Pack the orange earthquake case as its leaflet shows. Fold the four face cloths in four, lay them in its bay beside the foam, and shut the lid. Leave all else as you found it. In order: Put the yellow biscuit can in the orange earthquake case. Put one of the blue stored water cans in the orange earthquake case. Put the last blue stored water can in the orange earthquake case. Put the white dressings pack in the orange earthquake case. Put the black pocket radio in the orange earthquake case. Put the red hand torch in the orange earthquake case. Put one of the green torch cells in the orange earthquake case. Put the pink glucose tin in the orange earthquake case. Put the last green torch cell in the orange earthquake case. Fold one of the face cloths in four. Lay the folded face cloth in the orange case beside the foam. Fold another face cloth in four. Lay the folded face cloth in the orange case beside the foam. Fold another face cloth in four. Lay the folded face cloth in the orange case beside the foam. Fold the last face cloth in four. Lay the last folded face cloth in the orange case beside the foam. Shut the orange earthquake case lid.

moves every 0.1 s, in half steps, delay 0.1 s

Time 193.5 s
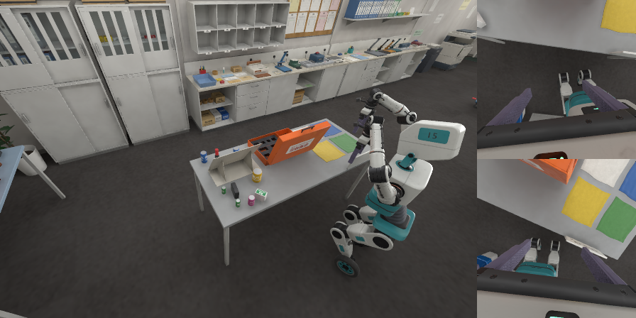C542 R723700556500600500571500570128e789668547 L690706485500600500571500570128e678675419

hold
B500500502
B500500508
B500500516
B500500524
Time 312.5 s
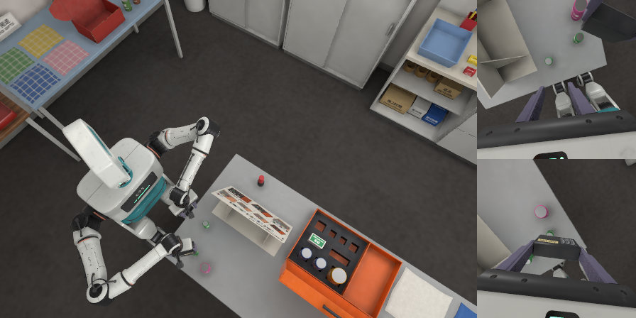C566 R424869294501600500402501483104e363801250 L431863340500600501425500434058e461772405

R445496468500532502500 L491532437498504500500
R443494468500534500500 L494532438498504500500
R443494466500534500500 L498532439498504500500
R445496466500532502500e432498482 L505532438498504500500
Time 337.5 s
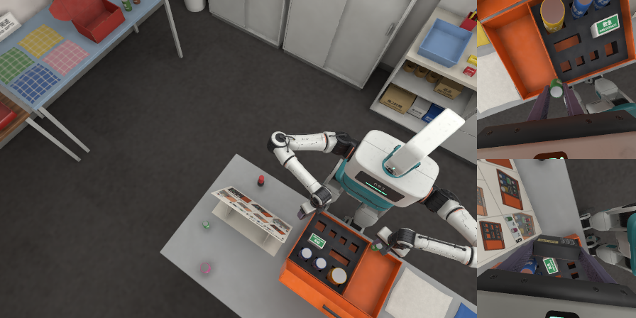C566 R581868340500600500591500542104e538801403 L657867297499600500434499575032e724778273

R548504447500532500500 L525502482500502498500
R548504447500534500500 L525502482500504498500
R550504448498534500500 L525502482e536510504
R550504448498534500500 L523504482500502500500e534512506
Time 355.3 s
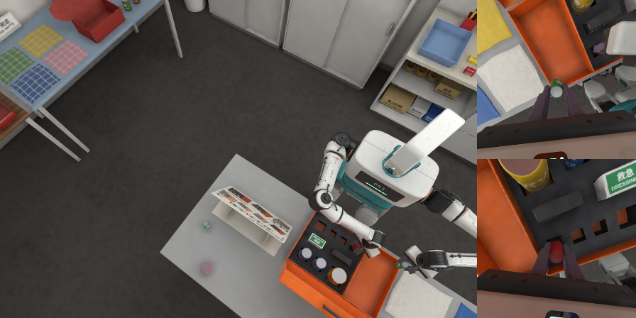C566 R642902302500600500459500591029e581813340 L683871278500600500443500582032e758804279

R500502500500500500515
hold
hold
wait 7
R500482502
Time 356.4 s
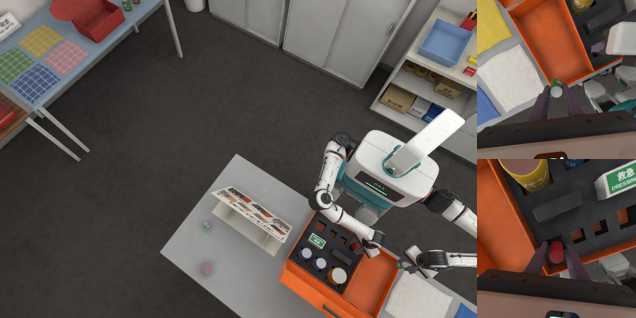C566 R642902302500600500459500591044e581813340 L683871278500600500443500582032e758804279

R500460500
R500440500
R500432500
R500442500
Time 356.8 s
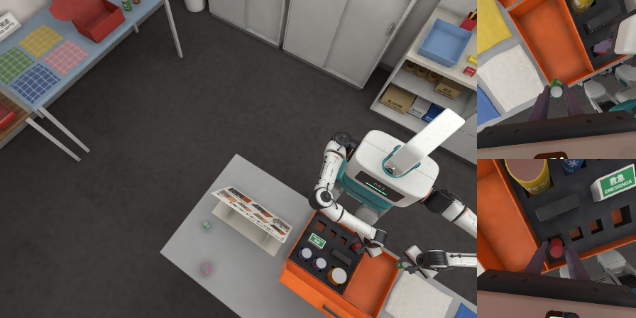C566 R642894302500600500459500591044e580809340 L683871278500600500443500582032e758804279

R500460500
R500480500
R500494500
hold
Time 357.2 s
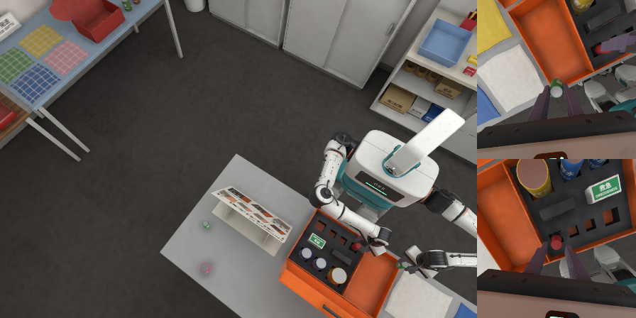C566 R642885302500600500459500591044e580804341 L683871278500600500443500582032e758804279

hold
R486494512 L486500510
R468488523e466482521 L471500517e471474483
R449482534 L455502527e453460476
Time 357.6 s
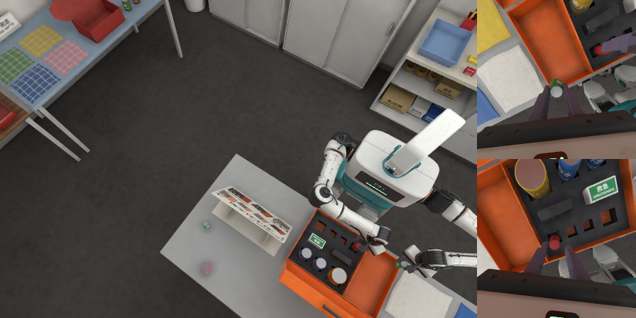C566 R640884303500600500459500591044e579804342 L681871279500600500443500582032e757803278

R438478542 L446502533e440454473
R435476546 L443502535
R435478548502498500500 L441502534
R435482548502496500500 L441504536
